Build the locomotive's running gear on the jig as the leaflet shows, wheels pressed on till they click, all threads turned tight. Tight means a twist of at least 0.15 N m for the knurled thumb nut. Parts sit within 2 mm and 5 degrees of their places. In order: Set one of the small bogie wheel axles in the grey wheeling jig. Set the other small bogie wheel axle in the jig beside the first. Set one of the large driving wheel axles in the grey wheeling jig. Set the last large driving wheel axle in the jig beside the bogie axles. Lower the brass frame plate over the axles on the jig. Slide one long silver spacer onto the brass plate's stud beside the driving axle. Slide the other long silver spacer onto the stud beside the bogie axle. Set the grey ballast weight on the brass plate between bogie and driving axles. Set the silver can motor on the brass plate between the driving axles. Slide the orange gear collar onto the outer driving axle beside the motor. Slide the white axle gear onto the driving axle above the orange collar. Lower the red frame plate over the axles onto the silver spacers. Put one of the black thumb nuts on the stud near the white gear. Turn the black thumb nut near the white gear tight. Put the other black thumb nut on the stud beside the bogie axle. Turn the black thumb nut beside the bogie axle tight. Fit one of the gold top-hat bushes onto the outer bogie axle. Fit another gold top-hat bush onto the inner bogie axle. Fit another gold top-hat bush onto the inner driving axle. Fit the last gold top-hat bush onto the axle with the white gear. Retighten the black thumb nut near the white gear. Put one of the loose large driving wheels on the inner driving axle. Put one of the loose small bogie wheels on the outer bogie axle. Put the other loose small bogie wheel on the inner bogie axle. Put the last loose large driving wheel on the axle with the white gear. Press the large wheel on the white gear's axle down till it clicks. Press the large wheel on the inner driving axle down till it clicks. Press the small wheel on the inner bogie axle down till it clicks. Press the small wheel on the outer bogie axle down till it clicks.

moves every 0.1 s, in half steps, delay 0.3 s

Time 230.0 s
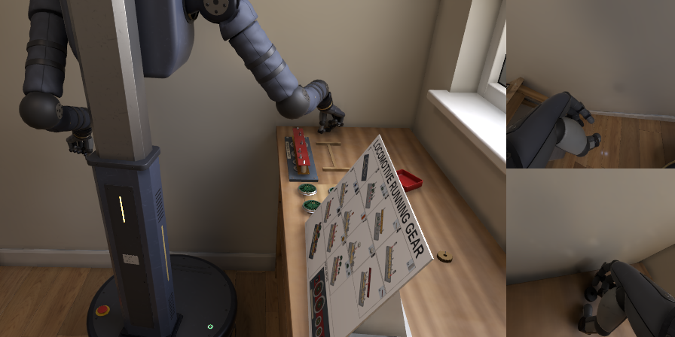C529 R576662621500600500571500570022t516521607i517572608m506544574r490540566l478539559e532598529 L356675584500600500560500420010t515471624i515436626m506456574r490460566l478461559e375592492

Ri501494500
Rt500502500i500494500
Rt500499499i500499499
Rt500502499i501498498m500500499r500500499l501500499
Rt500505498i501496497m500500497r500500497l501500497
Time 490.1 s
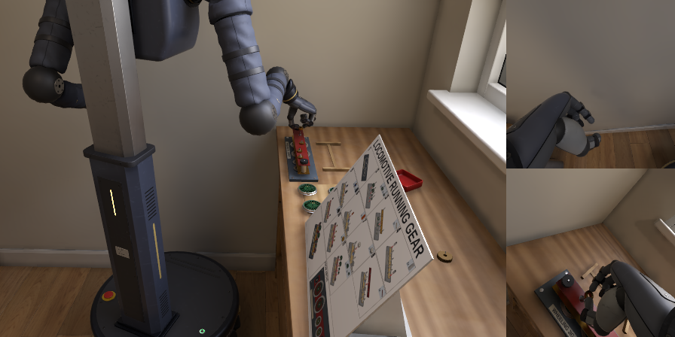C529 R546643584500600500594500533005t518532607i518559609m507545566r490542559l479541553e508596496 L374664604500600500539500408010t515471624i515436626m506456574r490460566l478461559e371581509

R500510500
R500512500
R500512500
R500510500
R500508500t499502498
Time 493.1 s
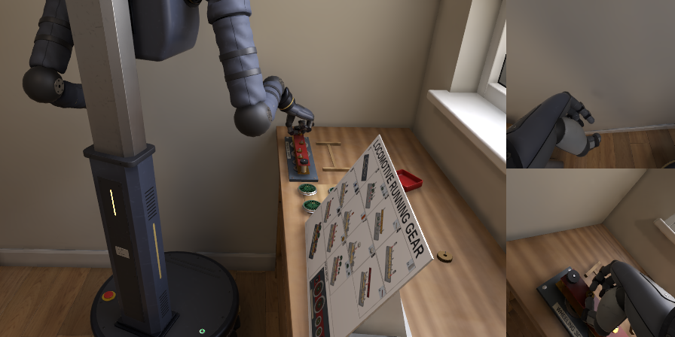C529 R546649584505600502594495533004t517533606i518560609m507544565r490542558l478541552e505597495 L374664604500600500539500408010t515471624i515436626m506456574r490460566l478461559e371581509

hold
Rt501502499i501495498
Rt500501500i500498500
Rt500499500i500501500
Rt500497500i500503500
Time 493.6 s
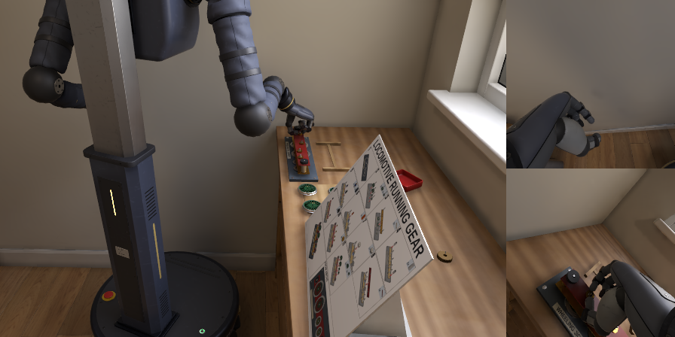C529 R546649584505600502594495533004t517533606i518560609m507544565r490542558l478541552e505597495 L374664604500600500539500408010t515471624i515436626m506456574r490460566l478461559e371581509

Rt500496500i500504500
Rt500494500i499508499m500500502r500499502l500499501
Rt500496500i499506499m500499505r500499504l501498503
Ri499503499m499500506r500499505l501498503
Rm499500506r500499505l501499505
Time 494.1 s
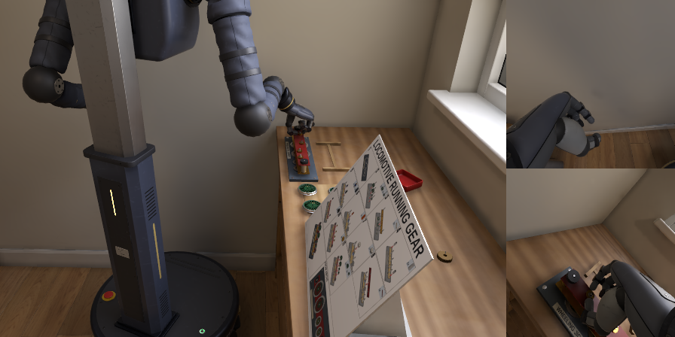C529 R546649584505600502594495533008t517530606i518563609m507544565r490542558l478541552e505597495 L374664604500600500539500408010t515471624i515436626m506456574r490460566l478461559e371581509

Rr500499503l500500504
Rr500500502
Rm500500501r500500502
Rm500500501l500500501
Rt500505500i500495500
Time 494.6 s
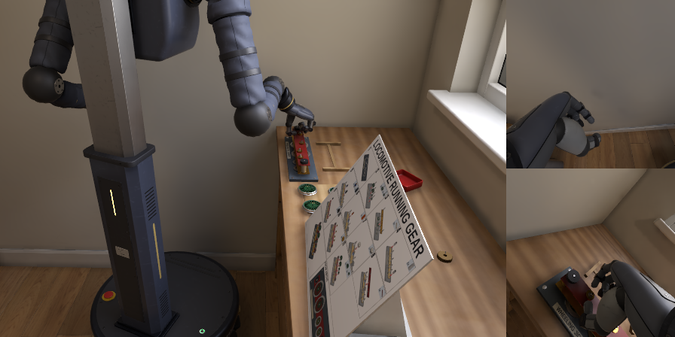C529 R546649584505600502594495533015t517526606i517568608m506544573r490540564l479539558e505597495 L374664604500600500539500408010t515471624i515436626m506456574r490460566l478461559e371581509

R498502498
R496502496i500495500
R496502498i500495500
Rt500501500i500495500
Rt500502500i500500499
Rt500503500i500500499
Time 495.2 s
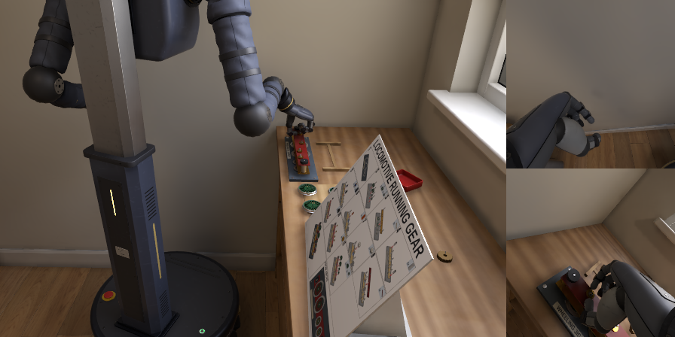C529 R545649584505600502594495533008t517530606i518564608m506543574r490540566l478539559e505597495 L374664604500600500539500408010t515471624i515436626m506456574r490460566l478461559e371581509

Rt500504500
hold
Rt500503500
Rt500499499i500498499r500500499
Rt501501498i501495498m500500497r500500497l501500497
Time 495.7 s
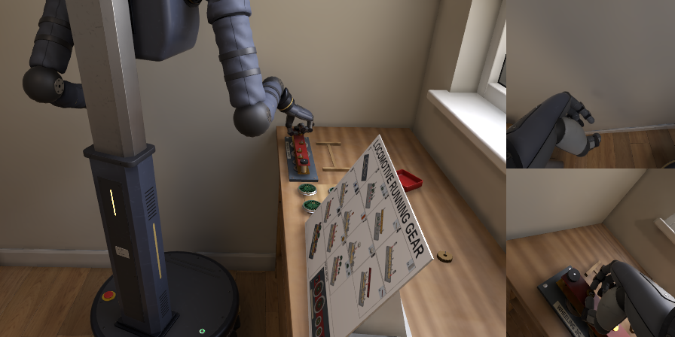C529 R545649584505600502594495533004t517534607i518563608m506543574r490540566l478539559e505597495 L374664604500600500539500408010t515471624i515436626m506456574r490460566l478461559e371581509

R502498498
R502496496m500500497r500500497
R500496496498500500500t500503499m500500497r500500497l500500498
Rt499502499i500498499m500500497r500500497l500500498
R500498502t499501500m500500497l500501498
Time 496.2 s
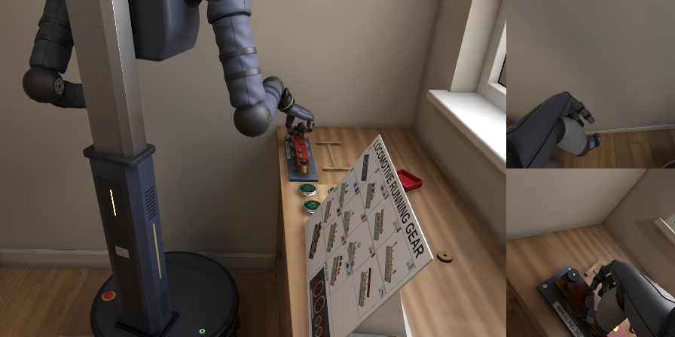C529 R545649584505600502594495533003t518534606i518561607m506544571r490540563l479539557e505596495 L374664604500600500539500408010t515471624i515436626m506456574r490460566l478461559e371581509

R500500506r499501499
R500500506
R500500504m500500501
hold
R500502502
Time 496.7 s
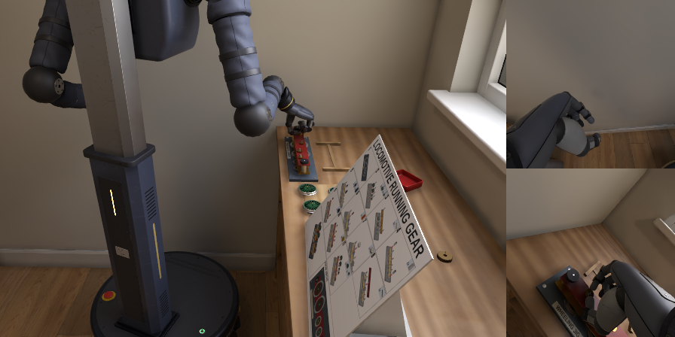C529 R545649584505600501594495533004t517534606i518561607m506544567r490541560l479540554e505597495 L374664604500600500539500408010t515471624i515436626m506456574r490460566l478461559e371581509

hold
R500502500
hold
R500502498
Rt501502499i500499500l500500501
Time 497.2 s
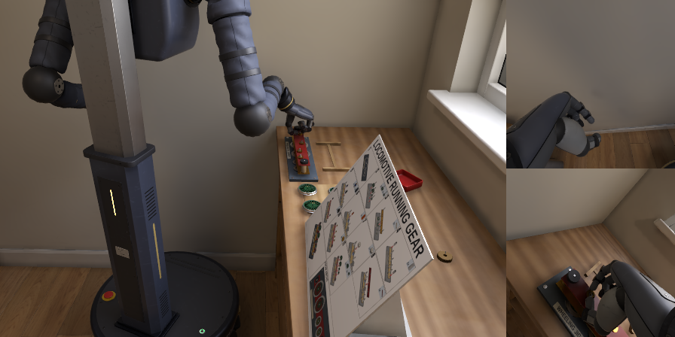C529 R545649584505600501594495533004t517533607i518561607m506544568r490541560l479540554e505597495 L374664604500600500539500408010t515471624i515436626m506456574r490460566l478461559e371581509

hold
hold
hold
R500502500t500501500i500499500
Rt500499500i500501500
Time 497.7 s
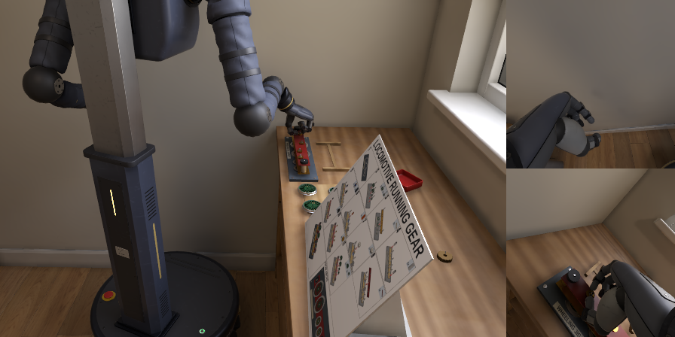C529 R545649584505600501594495533004t517534606i518561608m506544568r490541560l478540555e505597495 L374664604500600500539500408010t515471624i515436626m506456574r490460566l478461559e371581509

Rt500497500i500502500
Rt500495502i500504500
Rt499495500i499505500
Rt499496500m500500503r500500502l500500502
Rt500497499m500500504r500499503
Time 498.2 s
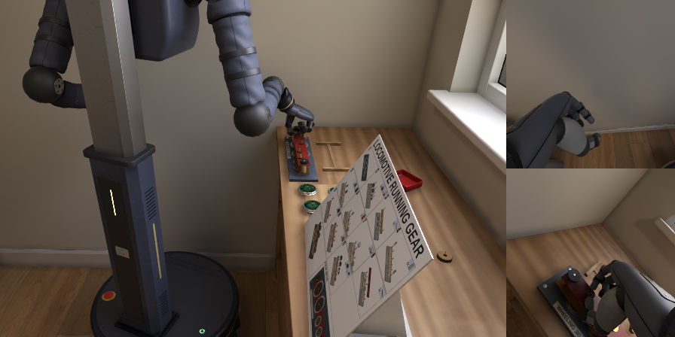C529 R545649584505600501594495533006t517532606i518563608m506544568r490541560l478540555e505597495 L374664604500600500539500408010t515471624i515436626m506456574r490460566l478461559e371581509

Rm500500504r501499503
Rm500500503r500499503l501500502
Rr500500502
Rr500500502
Rm500500501l500499501
Rt500505500i500495500
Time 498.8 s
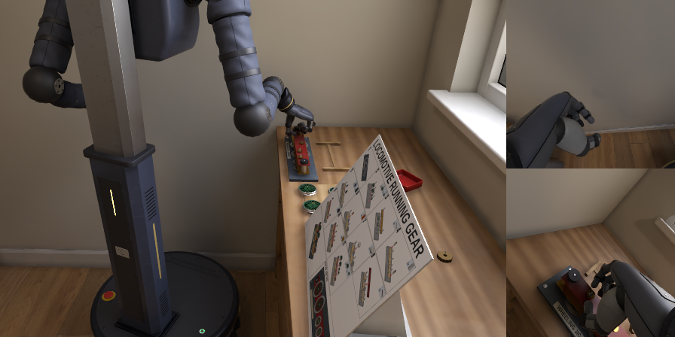C529 R545649584505600501594495533014t517526606i517567608m506543573r490540565l478540558e505597495 L374664604500600500539500408010t515471624i515436626m506456574r490460566l478461559e371581509

R500498498
R500496498i500495500
Ri501495500
Rt500501500i500495500
Rt501502500i501495500
Rt500503500i500500499
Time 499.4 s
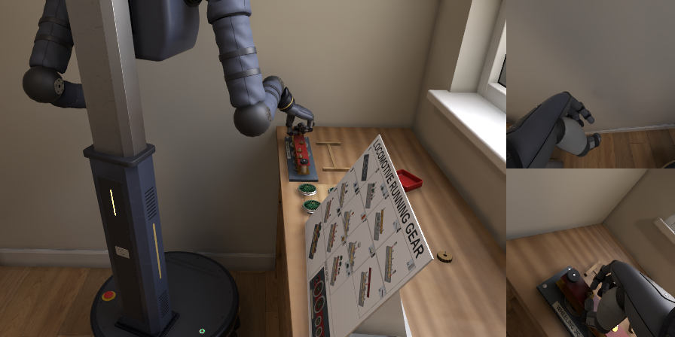C529 R545649584505600501594495533007t517531606i518562608m506543574r490540566l478539559e505597495 L374664604500600500539500408010t515471624i515436626m506456574r490460566l478461559e371581509

Rt500504500i500501499
Rt500500499i500497498
Rt501501498i501493498m500500497r500501498l501500498
Rr500500497
Rt500502499i501494498m500500497r500500497l501501497
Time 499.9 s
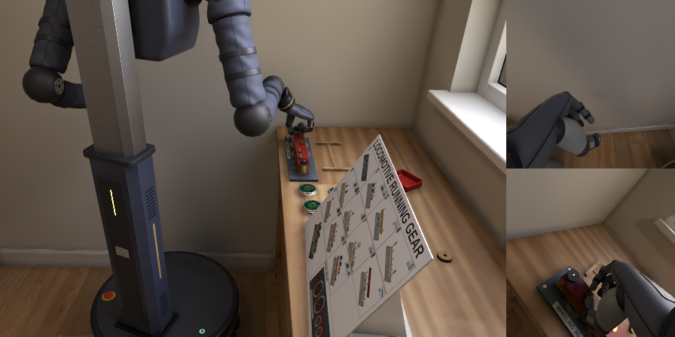C529 R545649584505600501594495533003t517534607i518561608m506543574r490540566l478539559e505597495 L374664604500600500539500408010t515471624i515436626m506456574r490460566l478461559e371581509

R498500498502500502500t500503499i501495498m500500497r500500497
R498500496m500500497r500500497l500500498
R498500496m500500497r500500497l500500498
Rm500500497r500500497l500500498
R498500500m500500497r500501498l500501498
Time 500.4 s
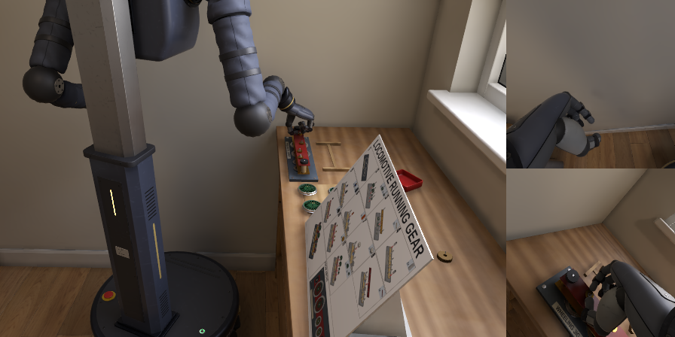C529 R546649584504600502594495533004t518533606i518560608m506543570r490540562l479540556e505596495 L374664604500600500539500408010t515471624i515436626m506456574r490460566l478461559e371581509

R498500504m500501498
R496500506m500501498r500501499l500501499
Rr499501499
R498502504
Rr500501499
